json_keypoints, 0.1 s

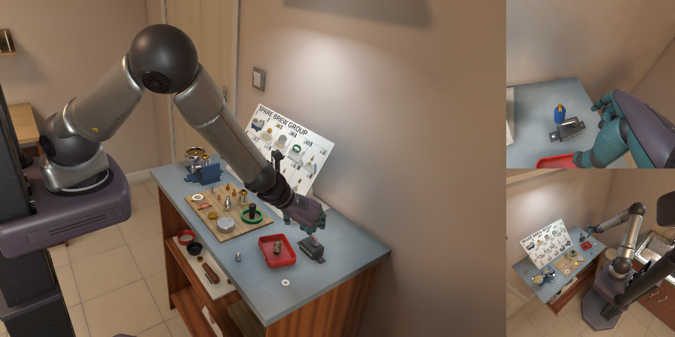R 536 -265 135, 29 23 -93, 68 -73 4, 51, tips 15 3 124, 15 94 126, 6 43 74, -10 40 66, -21 39 59. Base. Camera -29 -757 713, 53 69 -49, 81 -58 6
{"arm": {"points": [500.8, -292.5, 246.4, 512.0, -239.5, 133.6, 560.3, -291.1, 136.3], "thumb": [14.8, 2.9, 124.0], "index": [15.1, 94.1, 125.6], "middle": [5.8, 43.2, 74.3], "ring": [-9.7, 39.8, 65.9], "little": [-20.9, 39.5, 59.3]}, "base": [0.0, 0.0, 0.000]}

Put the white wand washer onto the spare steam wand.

{"arm": {"points": [471.7, -307.0, 204.5, 460.3, -276.0, 85.7, 507.8, -307.4, 86.6], "thumb": [15.9, 13.9, 110.0], "index": [15.2, 83.1, 114.6], "middle": [5.7, 43.2, 74.1], "ring": [-9.8, 39.8, 65.5], "little": [-21.1, 39.3, 59.2]}, "base": [-0.1, 0.0, 0.000]}
